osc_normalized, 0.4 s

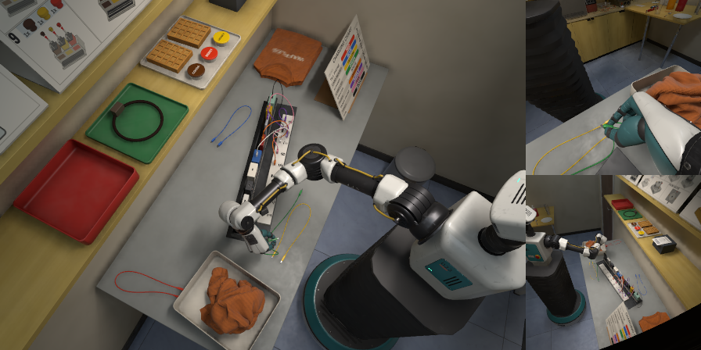R 268 -432 159, -58 14 -80, 47 86 -20, 0, tips 16 37 125, 16 54 126, 7 45 65, -10 42 58, -22 41 53. Base. Camera 543 -224 1352, -32 -32 -89, -73 68 2

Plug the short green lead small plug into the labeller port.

[0.413, 0.170, 0.166, 0.113, -0.121, -0.342, 1.00, 0.003, 0.016, -0.009, 0.006, -0.016, -0.010, 0.000, 0.000, -0.006, 0.000, 0.006, -0.007, -0.002, 0.000, -0.006, 0.000, 0.000, 0.000]
